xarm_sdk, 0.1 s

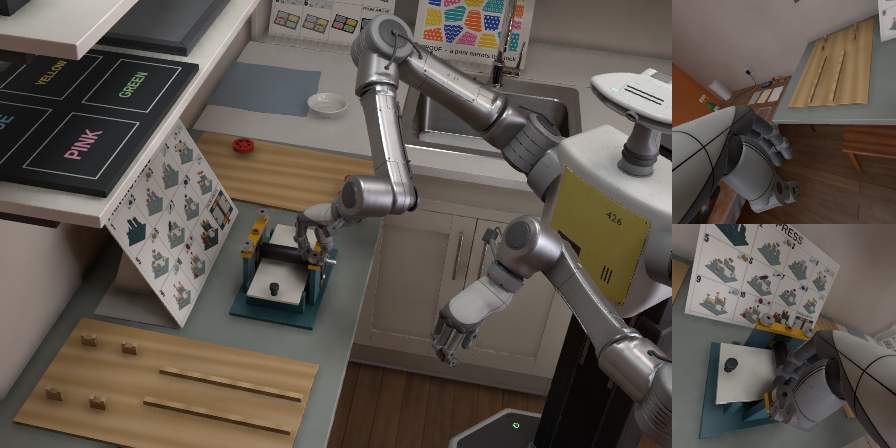R 579 -320 141, 0 -1 -100, 18 -98 1, 18, tips 16 33 134, 26 64 134, 8 71 136, -11 47 60. L 527 58 182, 0 -1 -100, -100 2 0, 30, tips 15 -28 134, 25 -74 135, 7 -73 135, -11 -74 131. Base. Camera 1345 787 1235, -48 -64 -60, -83 56 6
right.set_servo_cartesian([578.7, -319.6, 140.7, 179.3, 0.1, 10.6])
right.set_gripper_position(150)
right.move_thumb(15.7, 33.0, 134.1)
right.move_index(25.6, 64.0, 134.5)
right.move_middle(7.9, 70.9, 136.3)
right.move_ring(-10.8, 46.9, 60.1)
left.set_servo_cartesian([526.8, 58.4, 182.5, 180.0, -0.4, -91.4])
left.set_gripper_position(242)
left.move_thumb(14.8, -27.7, 134.1)
left.move_index(25.4, -73.7, 135.5)
left.move_middle(7.0, -73.3, 135.1)
left.move_ring(-11.2, -74.0, 131.3)
base.move(0.0, 0.0, 0.0)

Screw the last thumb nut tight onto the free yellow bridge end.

right.set_servo_cartesian([576.7, -320.1, 140.6, 179.6, 0.3, 10.2])
right.set_gripper_position(28)
right.move_thumb(17.7, 61.0, 123.1)
right.move_index(23.5, 53.7, 131.4)
right.move_middle(5.7, 52.0, 127.3)
right.move_ring(-10.8, 47.0, 60.1)
left.set_servo_cartesian([526.3, 58.3, 183.0, 180.0, -0.4, -91.4])
left.move_thumb(14.7, -27.8, 134.1)
left.move_index(24.7, -74.4, 135.5)
left.move_middle(7.0, -72.6, 135.2)
left.move_ring(-11.1, -74.0, 131.2)
base.move(-0.2, 0.0, 0.0)
